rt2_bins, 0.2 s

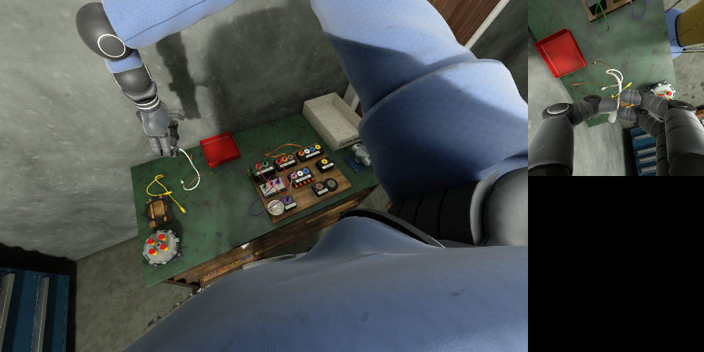R 660 74 1200, 2 1 -100, -92 40 -1, 0, tips 0 -10 159, 15 14 159, -15 13 161. Base. Head -24 58. Camera 122 -31 1743, 48 -21 -85, -40 -92 0

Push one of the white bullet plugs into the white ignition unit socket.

0 128 128 171 128 128 128 255 128 128 128 128 128 128 128 128 128 128 128 128 128 128
